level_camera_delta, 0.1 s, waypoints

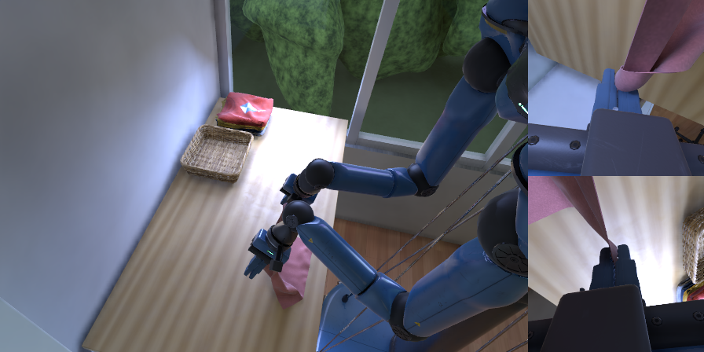R 97 879 670, -30 91 29, -84 -39 37, 6. L -9 880 434, -49 84 -22, 84 39 -38, 5. Base. Camera 1036, 2 75 66, 100 -3 0

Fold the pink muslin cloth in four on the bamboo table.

R530500496501500501494 L529500495501500501495 B528504500
